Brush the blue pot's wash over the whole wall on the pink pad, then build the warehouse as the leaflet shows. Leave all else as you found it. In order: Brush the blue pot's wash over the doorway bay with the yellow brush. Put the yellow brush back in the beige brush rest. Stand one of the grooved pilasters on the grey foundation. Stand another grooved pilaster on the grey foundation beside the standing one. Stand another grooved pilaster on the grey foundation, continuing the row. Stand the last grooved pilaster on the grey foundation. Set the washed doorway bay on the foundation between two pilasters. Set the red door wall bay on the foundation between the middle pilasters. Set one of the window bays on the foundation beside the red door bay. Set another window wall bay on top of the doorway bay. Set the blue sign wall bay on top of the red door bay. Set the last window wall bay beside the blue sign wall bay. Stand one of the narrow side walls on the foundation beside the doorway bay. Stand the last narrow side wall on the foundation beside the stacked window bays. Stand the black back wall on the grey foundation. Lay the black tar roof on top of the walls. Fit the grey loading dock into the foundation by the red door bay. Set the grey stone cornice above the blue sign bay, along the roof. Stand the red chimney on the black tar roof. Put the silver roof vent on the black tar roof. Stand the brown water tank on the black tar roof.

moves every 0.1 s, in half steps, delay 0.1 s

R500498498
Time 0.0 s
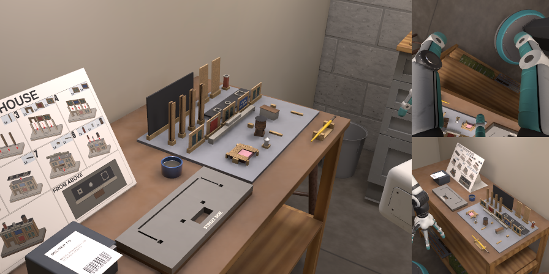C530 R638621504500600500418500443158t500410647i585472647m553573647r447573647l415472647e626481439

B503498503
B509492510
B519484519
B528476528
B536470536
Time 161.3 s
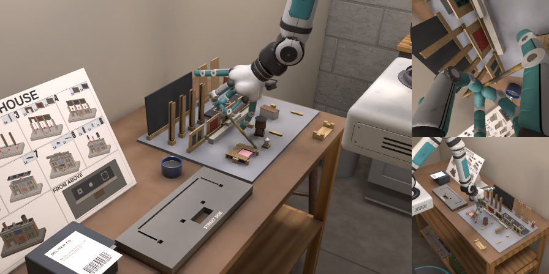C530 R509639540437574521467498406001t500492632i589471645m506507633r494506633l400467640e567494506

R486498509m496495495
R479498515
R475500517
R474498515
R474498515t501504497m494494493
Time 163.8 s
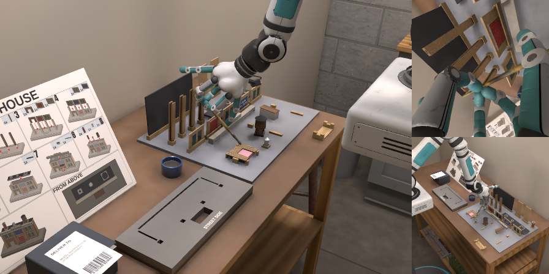C530 R499639545437574521467498406001t500492632i589471645m505507633r494506633l400467640e563497506

Rm496495495
R503492500
R511488495
R529488484
R545490473
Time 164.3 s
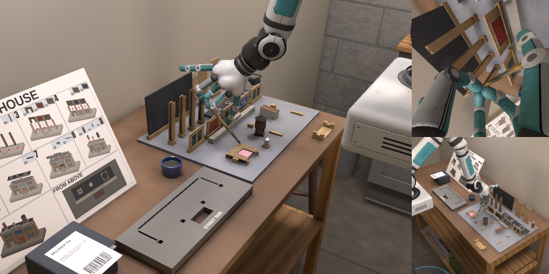C530 R501638544437574521467498406001t500491632i589471645m506507633r494506633l400467640e565495505

R552496469
R548504471
R526508485
R504510498
hold
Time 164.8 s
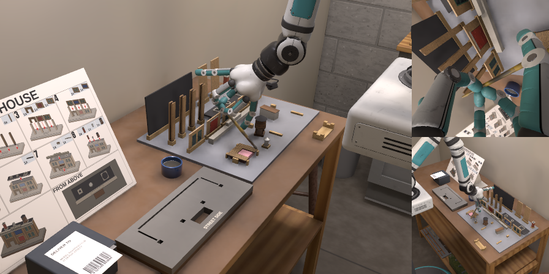C530 R509639538437574521466498406001t500491632i589471645m506507633r494506633l400467640e567494505

R498500503
R498498503
R498500503
R496500502
R496498502t501504497m494494493
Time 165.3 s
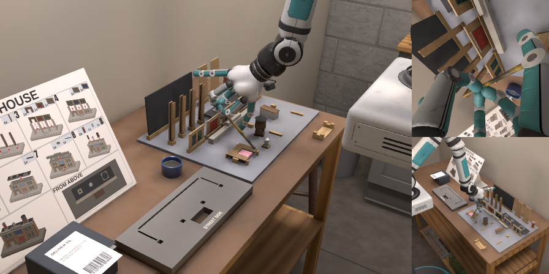C530 R508639539437574521467498406001t500491632i589471645m506507633r494506633l400467640e566495506

R503492500t501504497
R504488498m496495495
R486488509
R462490524
R450490531
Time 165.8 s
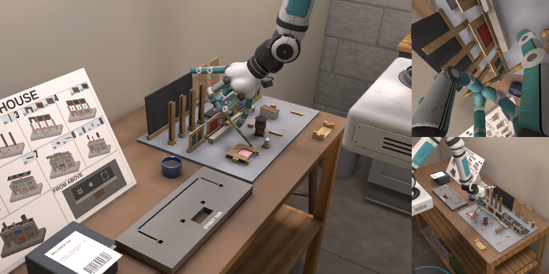C530 R504637542437574521466498406001t500491632i589471645m506507633r494506632l400467640e566494505

R454492528
R474494518
R494496505
hold
hold
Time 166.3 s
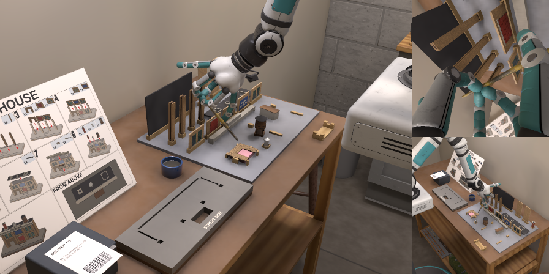C530 R497636546437574521467498406001t500491632i589471645m506507633r494506632l400467640e564495505

R518490499501496498500
R538482498504490495500
R553482499505482489500
R560486499506476485500
R562494501507472483500
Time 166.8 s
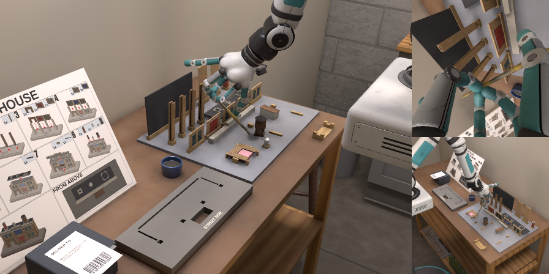C530 R507633545440578516479504402001t500491632i589471645m506507633r494506632l400467640e571491504

R560500502509470482500
R559504501509470482500
R557508500509470482500
R556512501510470483500
R556514501510470483500
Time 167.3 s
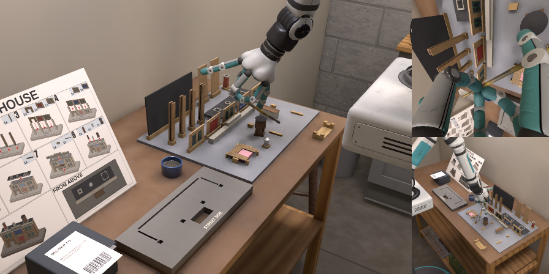C530 R523635546450586508508514401001t500491632i589471645m506507633r494506632l400467640e578488506

R554514500509470482500
R553516502509470482500
R555518503509470482500
R558518503509470482500
R556520501509470482500
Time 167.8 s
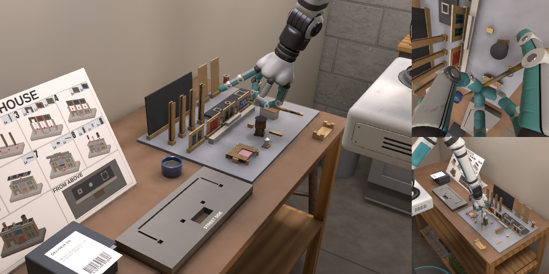C530 R538640546464593503539518410001t500491632i589471645m506507633r494506632l400467640e581489508

R559522501509472482500
R559524501509472482500
R560524502510470483500
R562526503510470483500
R565530503509470482500
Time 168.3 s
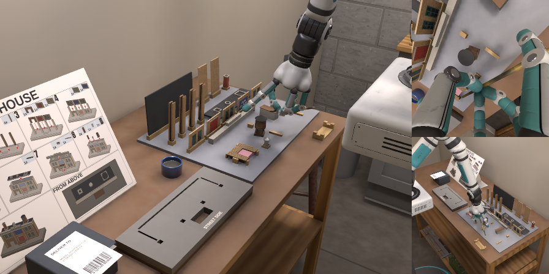C530 R555647547479598503565516426001t500491632i589471645m506507633r494506632l400467640e583491512

R570536502509470482500
R575540503509472482500
R576544504510474483500
R574548504508476486500
R553536502504486491500
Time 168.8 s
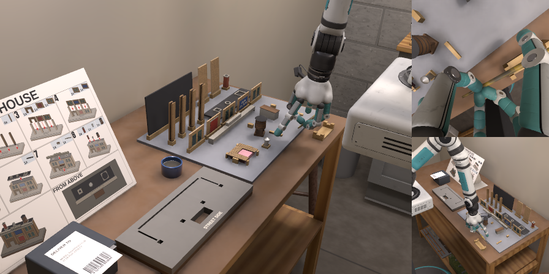C530 R575659549494600507584509446001t500491632i589471645m506507633r494506632l400467640e587497521

R530520500
R518512499
R516512499
R514510498
hold
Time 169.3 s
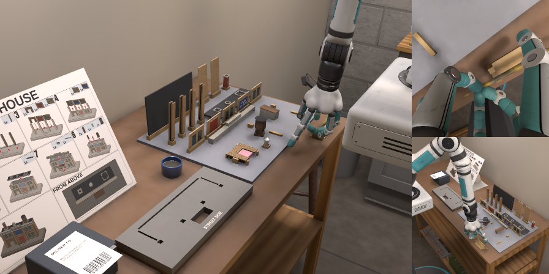C530 R580663550496600507585508448001t500491632i589471645m506507633r494506632l400467640e589501525

R504500498502500501500
hold
hold
hold
hold
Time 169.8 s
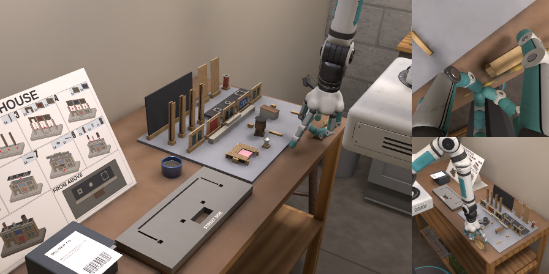C530 R581663550496600508585508448001t500491632i589471645m506507633r494506632l400467640e589501525

hold
hold
hold
hold
hold
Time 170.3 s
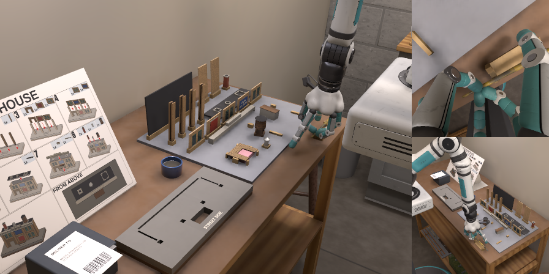C530 R580663550496600508585508448001t500491632i589471645m506507633r494506632l400467640e589501525

R501504498
R501508498502498504500
R503510500e504510508
R504510498e501508516
R503518502
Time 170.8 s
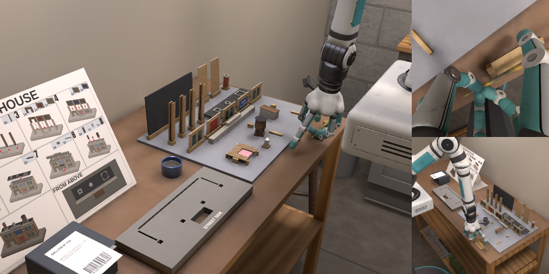C530 R580663550494600508585509449001t500491632i589471645m506507633r494506632l400467640e590501525

R504528501
R504522501
R503514500
R501506498
Rt501504498m494494494
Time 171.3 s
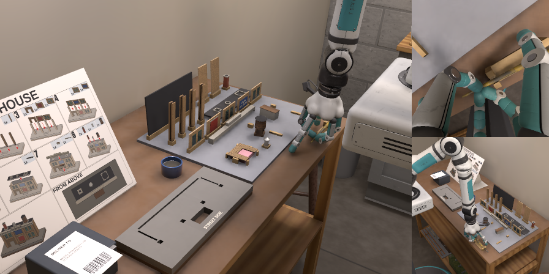C530 R581667550494600508585509449001t500491632i589471645m506507633r494506633l400467640e589504528

Rt501504498
Rt501504498
Rt501503499i501500500m496496496r504497497
Rt500501499i502500499m498498497r503498498
Rt500500499i501500500m499499499r501499499
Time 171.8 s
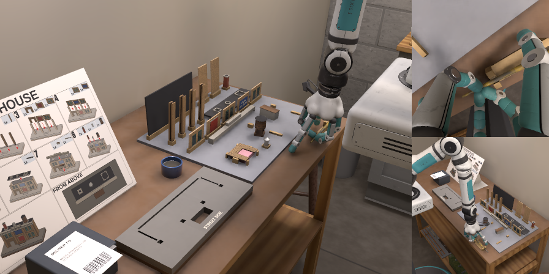C530 R581667550494600508585509449002t500491632i590471645m506507633r494506633l400467640e589504528

Rt500499500i499500500m500500499r499500500
Rm500501500r499501500
R501500498t500499500
Rt500499500m501501500r500501500
Rt500496500i502499499m502503500r499503500l499500499
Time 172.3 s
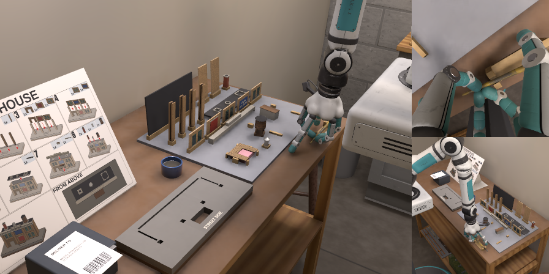C530 R581667550494600508585509449005t500490632i589471645m507509633r492507633l400467640e589504528

Rt500493500i509497495m504505499r497506499l495498496
Rt500490500i515495491m505508499r495509499l491497493
Rt500489500i518495489m506509500r494510500l492497494
Rt500493500i514496491
Ri510497493l496499496
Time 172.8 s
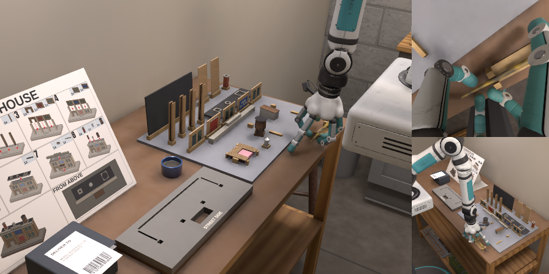C530 R581667550494600508585509449029t500477632i607465634m513518633r486518632l394465635e589505528

Ri505498495l496499496
Ri503499497r500501500
R501498498l492498493
R501492498i504499496
R501488498i504499496l493498494
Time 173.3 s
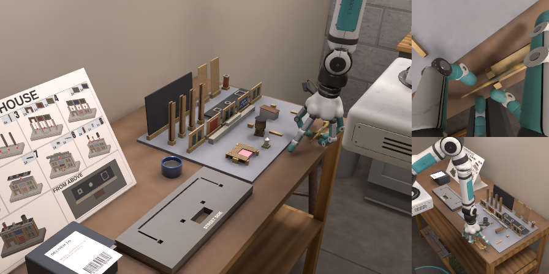C530 R581667550494599508585509449032t500476632i609464632m514519633r486520633l391465633e589504528

R501484498l498499498
R502484497
R502484497
R501482498
R500482500
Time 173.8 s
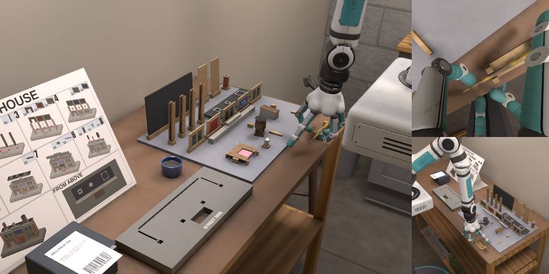C530 R581663550494599510585510449032t500476632i610464632m514519633r486520633l387463629e590500525

R500482500e503486490
R500480500e507488480
R504470495
R504456498
R504468498
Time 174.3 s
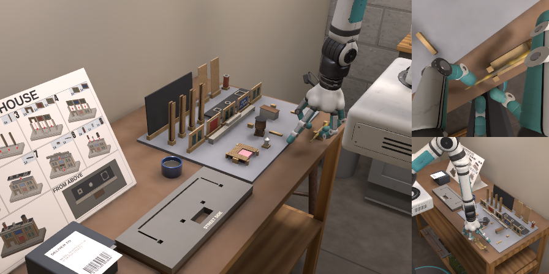C530 R580659550493599509585510449032t500476632i610464632m514519633r486520633l387463629e590498523

hold
hold
hold
hold
hold
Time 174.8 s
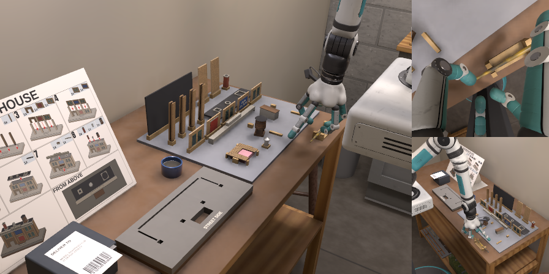C530 R581657550494599509585510449032t500476632i610464632m514519633r486520633l387463629e591496521

hold
hold
R501498496
hold
hold
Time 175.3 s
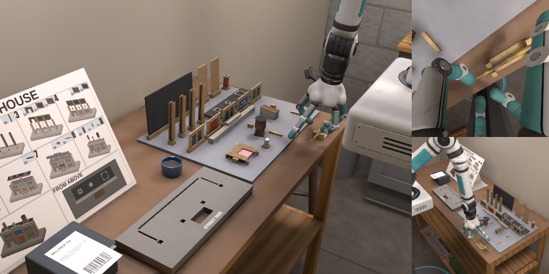C530 R580657549494599508585510449032t500476632i610464632m514519633r486520633l387463629e591496521

hold
Rt500497503i502499498m502502502r499502502l501500501
Rt500483512i496501503m510513511r491513511l508502506
Rt500460517i486504510m524533517r476533517l517506513
Rt500448512i479507513m530542513r469542513l523508515
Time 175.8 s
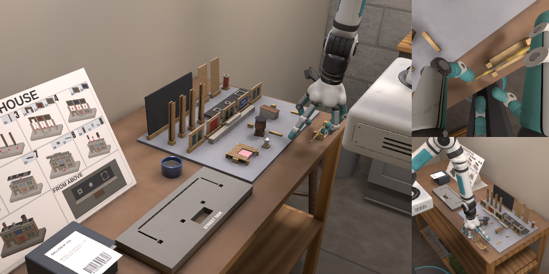C530 R580657549494599509585510449063t500459644i604466637m523532644r477532644l394465635e591496521

Rt500453503i482506510m527538504r472538504l520507512
Rt500470497i490503504m519526497r481526497l513504506
Ri498501499
hold
hold
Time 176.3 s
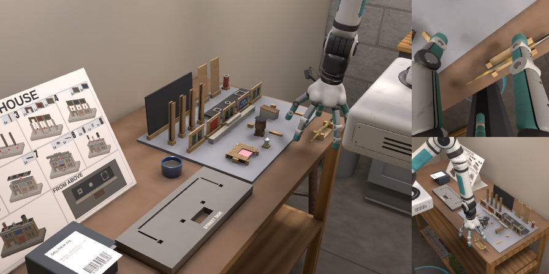C530 R580657549494599509585510449158t500411647i583473649m553572647r447572647l414472646e591496521

R482486497500498500500t500508500i499500498m498498500r502498500l504501501
R465472494500492500500t500512500i495502499m496495499r504494499l507502500
R454464491501482498500t500512500i491503500m494492499r506492500l510503500
R452462492501470498500t500509500i490503500m494492500r506492500l510503500
R452464492501464498500t500506500i490503500m494492500r506492500l510503500
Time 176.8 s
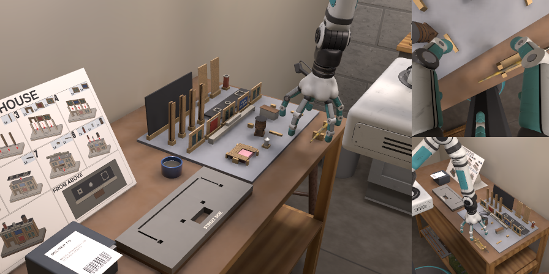C530 R571651548494599508592509461141t500424647i576476647m547564647r453565647l425475647e587491514

R450468493501464498500t500504500i490503500m494492500r506491500l510503500
R453472493501464498500t500504500i490503500m494491500r506491500l511504500
R455474494501462498500t500505500i489503500m494491500r506491500l511504500
R456476492501462498500t500506500i489503500m493491500r507491500l511504500
R456478492501464498500t500507500i489504500m493491500r507491500l511504500
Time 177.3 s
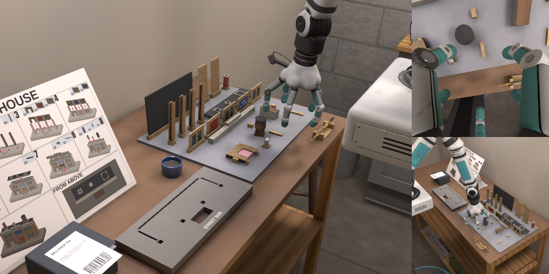C530 R558643546493599507600507495115t500432647i560480647m538552647r462552647l440481647e582487507

R458480494503464500500t500507500i489504500m493491500r507491500l511504500
R459482495503464500500t500508500i489504500m493491500r507491500l511504500
R460482493501464498500t500508500i489504500m493490500r507491500l511503500
R462482494501464498500t500509500i489504500m493490500r507490500l511503500
R462484494501464498500t500509500i489504500m493490500r507490500l512504500
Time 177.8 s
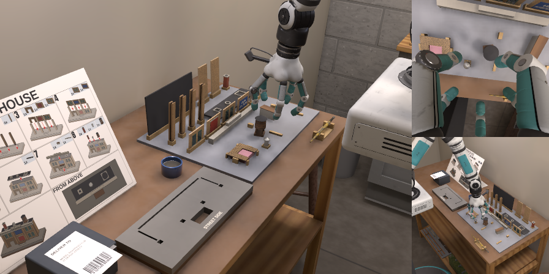C530 R546638545492599507595505530084t500444647i545486647m528538647r472538647l456486647e578486502

R463486493501464498500t500510500i488504500m493490500r507490500l512504500
R463486493501462498500t500510500i488504500m493490500r507490500l512504500
R462486494501462498500t500511500i488504500m493490500r507490500l511504500
R464486496501464498500t500511500i489503500m493490500r507490500l511504500
R465486494502464501500t500511499i494502499m496495499r504495499l506502499
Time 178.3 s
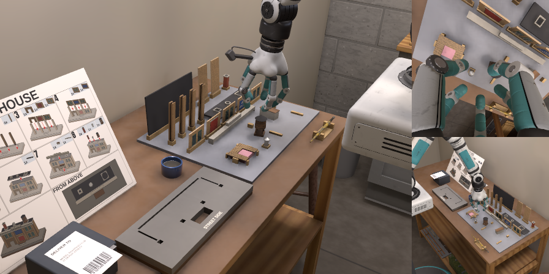C530 R535635544493600505579503561051t500460647i528491647m518524647r482524647l472491647e574486499

R465488494502464501500t500511499i494502499m496495499r504495499l506502499
R464488496501464498500t500512500m497496500r503496500
R465488494501464498500t500511500m498497500r502497500
R465488494501464498500t500502499i494502498m497495498r503495498l506502498
R466488495501464498500t500501500i499500500m499499500r501499500l501500500
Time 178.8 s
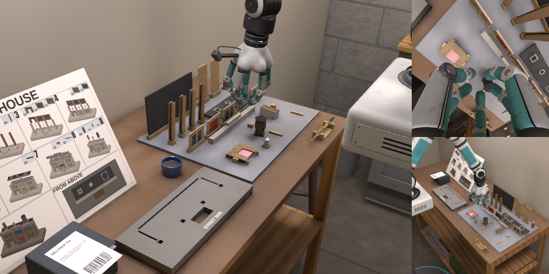C530 R525632542492600504554501584030t500475646i522493646m513518646r487518646l479493646e571486497

R466490495501464498500t500502500
R466490495503464500500t500504499i498501499m498497499r502497499l502500499
R465490497503462500500t500501500i501500501m500501500r499501500l499499501
R466490495501462498500m500500499r500500499
R466490495501464498500t500503499i496501498m497496498r503496498l504502498
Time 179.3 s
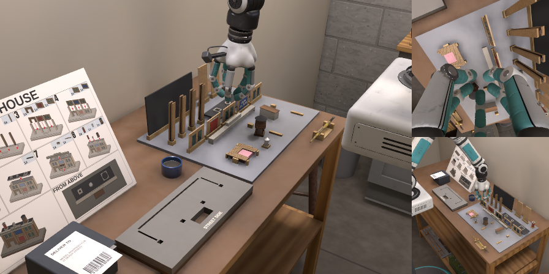C530 R515630541493600503521498598028t500476646i521494646m512517646r488517646l480493646e567488496

R466490495501464498500t500500501i501500501m501501501r499501501l499500501
R466490495501464498500t500501500i498500499m500499500r500499500l502501499
R468490496501464498500t500500501i503499501m502503501r498503501l497499501
R468492496501464498500r499502501
R468492496503464500500m501502501
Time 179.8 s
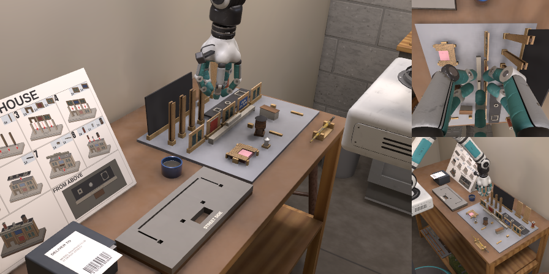C530 R505628540494600502486497599027t500478647i521493646m512517646r487517646l480493646e563490495

R466492495503462500500
R466494495501462498500
R468494496501464498500
R468496496501464498500
R466496495503464500500
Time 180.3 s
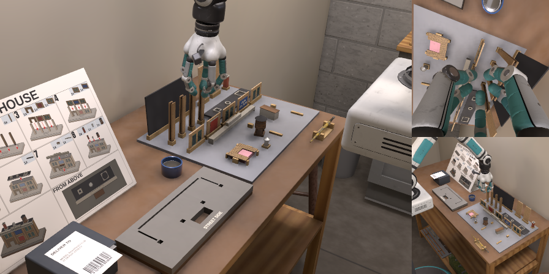C530 R495626539495600502453496588028t500478647i522493646m513518647r487518647l479493646e559493495

R468498496501464498500
R467500498501464498500
R467504498503464500500
R468508496503464500500
R470510498501464498500
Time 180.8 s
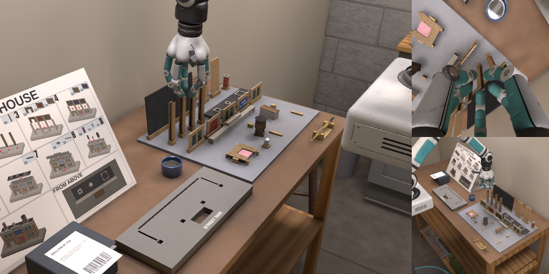C530 R486627538496600502426495567028t500478647i522493646m513518647r487518647l479493646e553498495

R471514499501466498500
R471520499501478498500
R471524499500490500500
R483516500
R497504500
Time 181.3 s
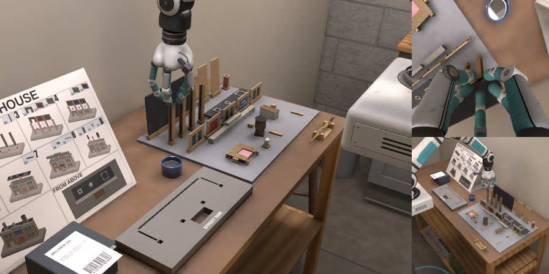C530 R478633537497600502415497552028t500478647i522493646m513518647r487518647l479493646e548504496

hold
hold
hold
hold
R503498502
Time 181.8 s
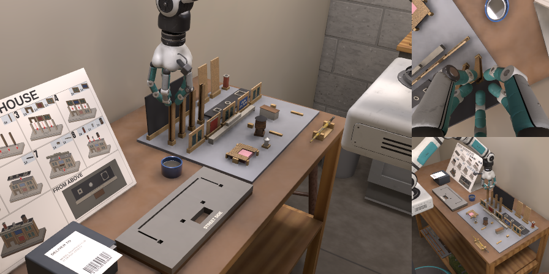C530 R478633537497600502415496552028t500478647i522493646m513518647r487518647l479493646e547504496

hold
hold
hold
R503512502502500501500t500504500i497501500m498497500r502497500l503501500
R504526501t500505500i496501500m497496500r503496500l504501500
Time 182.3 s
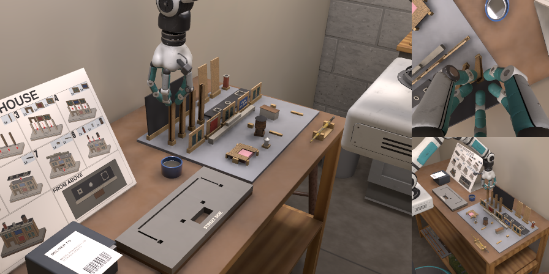C530 R478634538496600502415496552027t500479647i521493646m513518647r487518647l479493646e547505496

R504532501t500505500i496501500m497495500r503495500
R504528501t500505500i496501500m497495500r503495500l504501500
R503514502500500503500t500505500i496501500m497495500r503495500l504502500
Rt500505500i496502500m496495500r504495500l504502500
Rt500505500i495502500m496495499r504495499l505502500
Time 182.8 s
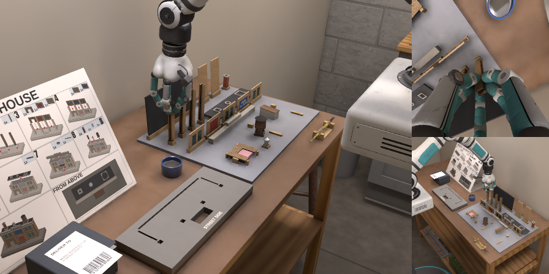C530 R478640538495600503415495552013t500486647i516495647m509512648r491512648l485495647e545508497

R503498500t500500499i495502500m499499499r501499499l505501500
Rt500500499i499500500l505501500
R503498500t500506497i495501497m496494496r504494496l504501497
R503488500t500513494i486504491m491486491r510486491l512504491
R503476500t500518490i477507485m486480485r515480485l520506485
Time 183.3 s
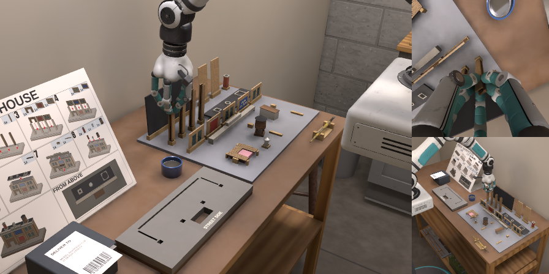C530 R478639538495600503415495552009t500487647i514496647m507510646r493510647l488497646e546507497

R502472501t500520488i476508483m486479484r515479483l522506484
R503474502l521504486
R504484501i477506484m487481485r514480484
Ri477505484l520503487
hold
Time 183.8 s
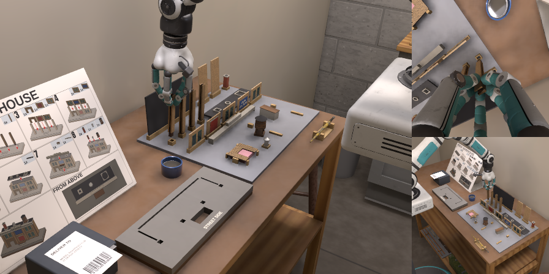C530 R478634538495600503415495552007t500487647i513497646m506509646r493509646l489498645e547504496

R502498501
R502496497
R503488480
R503478455i476505484r514481484l521502487
R503470428
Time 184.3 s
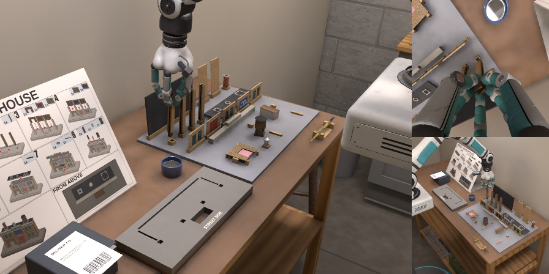C530 R478632533495600503415495552007t500487647i513497646m506508646r493509646l489498645e548502493

R503468408498502499500
R503472398
R504480396498502499500
R504488394498502499500i476504484m488482486l521501487
R504492394498502499500
